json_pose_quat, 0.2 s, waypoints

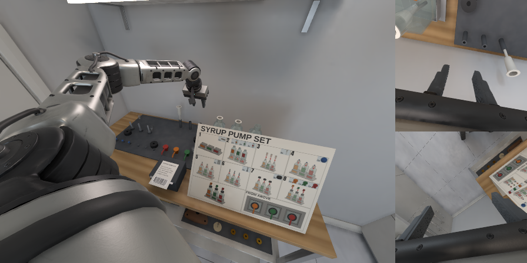R 370 -283 432, 0 0 -100, 0 100 0, 110. L 551 493 218, 41 17 -90, -40 92 0, 45. Base. Head 44 40. Camera 101 60 549, 55 54 -64, 70 -71 0
{"right": {"position": [0.370, -0.283, 0.432], "rotation": [0.000, 0.001, 1.000, 0.000], "gripper": 0.110}, "left": {"position": [0.551, 0.493, 0.218], "rotation": [0.223, -0.200, 0.953, 0.044], "gripper": 0.045}, "base": [0.000, 0.000, 0.000], "head": [0.776, 0.690]}

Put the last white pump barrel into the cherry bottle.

{"right": {"position": [0.371, -0.283, 0.432]}, "left": {"position": [0.539, 0.543, 0.213], "rotation": [0.220, -0.199, 0.954, 0.048]}, "head": [0.773, 0.690]}
